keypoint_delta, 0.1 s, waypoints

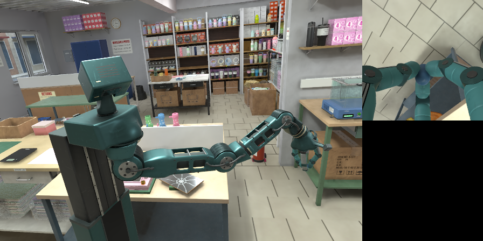R 458 536 796, 18 98 1, -98 18 4, 10, tips 0 -12 150, 11 6 151, -13 7 151. Base. Camera 827, -3 35 94, 100 9 0

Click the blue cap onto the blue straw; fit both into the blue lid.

R500500502526495498472505500t499530478i459480460m541477457 B499500472
